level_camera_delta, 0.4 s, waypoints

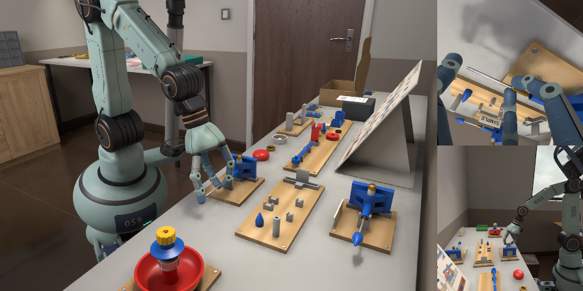R -6 375 663, 31 93 -20, 54 0 84, 48, tips 0 -76 147, 10 5 146, -8 5 146. Base. Camera 1202, -1 39 92, 100 2 0

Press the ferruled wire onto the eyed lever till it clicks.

R505502507502500500485t500500501i493499497m509499496
